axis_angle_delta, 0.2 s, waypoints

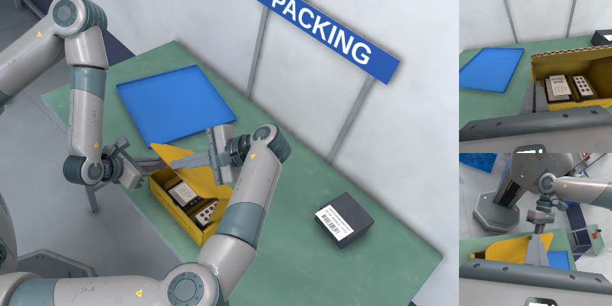R 541 -97 1058, -56 54 -63, 14 81 57, 0. L 536 18 924, 79 23 -57, 30 -95 3, 3. Base. Camera 308 -636 1827, 37 52 -77, 89 -45 12

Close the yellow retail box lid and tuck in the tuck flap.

right position: -1.4 -0.4 -2.2; rotation: -0.05 1.00 -0.04 0.1
left position: 0.0 0.0 0.0; rotation: -0.83 0.06 0.56 0.1; gripper: 0.6
base: 0.0 0.0 0.0
